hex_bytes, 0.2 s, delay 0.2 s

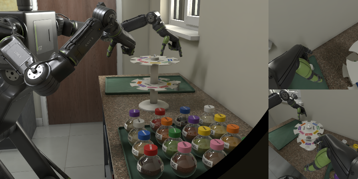R -55 193 1144, -23 82 52, 92 0 39, 59, tips 15 -4 125, 15 97 125, 6 44 74, -10 40 66, -21 39 59. L 201 258 1507, -3 97 -24, -100 -4 -6, 63, tips 15 6 124, 15 -99 126, 6 -43 74, -10 -40 66, -22 -39 60. Base. Camera 489, 0 29 96, 100 0 0

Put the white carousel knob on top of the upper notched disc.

8008008008008008006188008008008008008008008008008008008008008008006C072899A8457327075A5800800800800800800800800800800800800800800800800800800
